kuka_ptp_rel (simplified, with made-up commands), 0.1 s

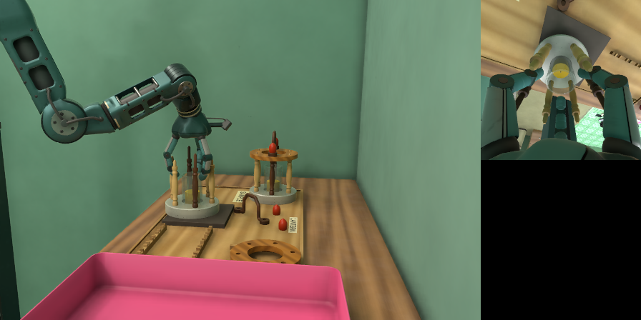R joints -41 14 102 31 -90 134, 352 310 125, 0 0 -100, 8 -100 0, 65, tips 0 -41 152, 35 20 153, -35 20 152. Torso joints 762. Base. Camera 849 -670 387, -34 92 -21, 94 35 1

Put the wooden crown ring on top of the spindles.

PTP_REL {A1 0.00, A2 0.74, A3 1.59, A4 0.07, A5 -1.99, A6 1.20}
